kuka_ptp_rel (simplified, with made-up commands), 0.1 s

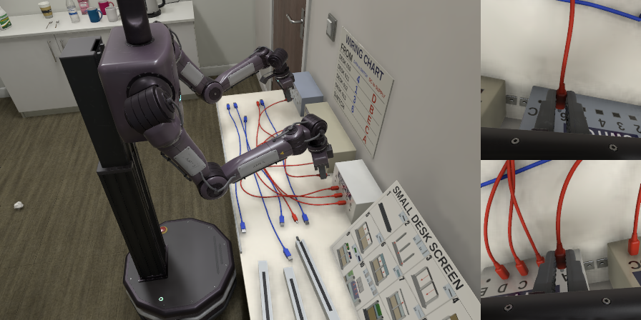R joints 21 0 -13 87 -8 -95 30, 588 -135 831, 24 -4 -97, 16 99 0, 12. L joints 30 9 27 74 -69 -91 49, 591 375 833, 26 4 -97, -13 99 0, 12. Torso joints 717. Base. Camera 210 -1009 1699, 8 75 -65, 99 -14 -4

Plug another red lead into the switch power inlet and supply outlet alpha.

R: PTP_REL {A1 -0.15, A2 -0.18, A3 0.95, A4 -1.19, A5 -1.21, A6 1.46, A7 -2.03}
R: GRIP(0.0)
L: PTP_REL {A1 -0.44, A2 0.91, A3 -2.35, A4 -0.94, A5 0.78, A6 2.21, A7 -0.92}
L: GRIP(0.0)
